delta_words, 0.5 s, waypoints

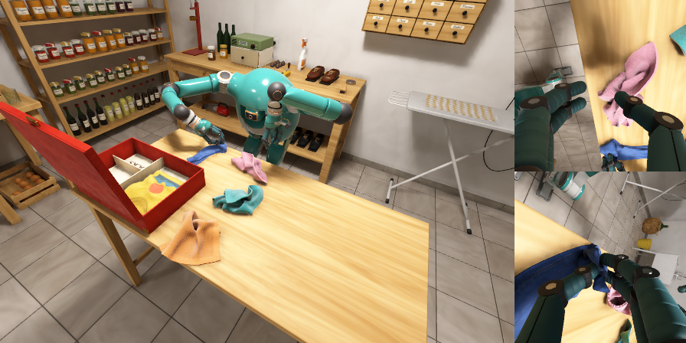R -154 669 1059, 74 67 6, 67 -74 6, 0, tips 0 -8 146, 12 7 148, -12 6 148. L 90 575 909, 0 100 1, -65 1 -76, 35, tips 0 27 145, 12 -25 147, -12 -26 147. Base. Camera 714, 3 63 78, 100 -5 0

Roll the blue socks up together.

R left 4 down 3 tipaway 1 cw 1 tipright 6t500517492i500485493m500484493 L right 0 close 1t500500500i500500500m500500500 B500500500
